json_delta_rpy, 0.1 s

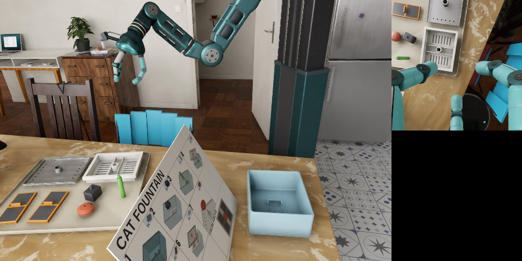R 611 -9 333, 38 -1 -93, -57 -79 -22, 63, tips 0 -40 153, 35 20 152, -35 20 152. Base. Camera 614 988 592, -22 -86 -46, -96 28 -6

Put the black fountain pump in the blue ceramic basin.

{"arm": {"position": {"x": 1.5, "y": 0.8, "z": -15.1}, "rotation": {"roll": -0.1, "pitch": -0.5, "yaw": 0.0}}}
